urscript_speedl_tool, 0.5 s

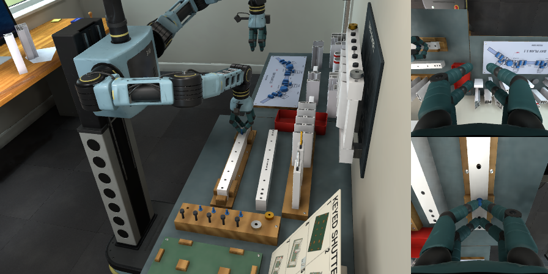R 65 766 1190, 0 100 0, -96 0 29, 1, tips 19 -8 131, 19 9 131, -19 5 130, -19 -6 130. L 158 544 1438, 0 100 0, 29 0 96, 22, tips 19 19 131, 19 -19 131, -19 -19 131, -19 19 131. Base. Camera 834, -6 56 83, 99 10 0

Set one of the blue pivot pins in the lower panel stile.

speedl(in_tool([0.000, 0.000, 0.010, 0.00, 0.00, 0.00]), a=5) # right
rq_move(255) # right
set_thumb([0.000, 0.000, 0.000]) # right
set_index([0.000, 0.000, 0.000]) # right
set_middle([0.000, 0.000, 0.000]) # right
set_ring([0.000, 0.000, 0.000]) # right
speedl(in_tool([0.000, 0.000, 0.000, 0.00, 0.00, 0.00]), a=5) # left
rq_move(204) # left
set_thumb([0.000, 0.000, 0.000]) # left
set_index([0.000, 0.000, 0.000]) # left
set_middle([0.000, 0.000, 0.000]) # left
set_ring([0.000, 0.000, 0.000]) # left
set_base([0.000, 0.000, 0.000])
